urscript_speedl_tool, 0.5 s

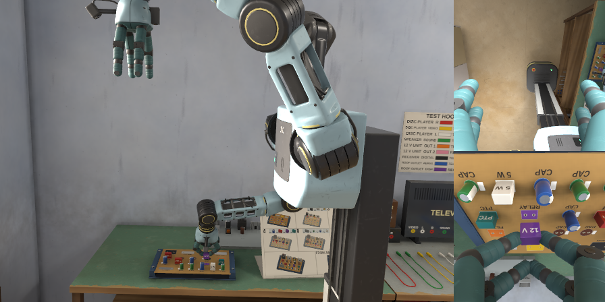R -57 615 1357, -1 86 52, -100 0 -1, 14, tips 18 -14 129, 19 17 130, -19 5 126, -19 -4 126. L -186 -28 768, 0 100 0, -4 0 100, 112, tips 19 66 131, 19 -66 131, -19 -66 131, -19 66 131. Base. Camera 702, 1 17 99, 100 -3 0

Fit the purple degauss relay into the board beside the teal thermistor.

speedl(in_tool([-0.001, 0.000, 0.024, -0.07, -0.01, -0.02]), a=5) # right
rq_move(255) # right
set_thumb([0.000, 0.000, 0.000]) # right
set_index([0.000, 0.000, 0.000]) # right
set_middle([0.000, 0.000, 0.000]) # right
set_ring([0.000, 0.000, 0.000]) # right
speedl(in_tool([0.000, 0.000, 0.000, 0.00, 0.00, 0.00]), a=5) # left
rq_move(0) # left
set_thumb([0.000, 0.000, 0.000]) # left
set_index([0.000, 0.000, 0.000]) # left
set_middle([0.000, 0.000, 0.000]) # left
set_ring([0.000, 0.000, 0.000]) # left
set_base([0.000, 0.000, 0.000])
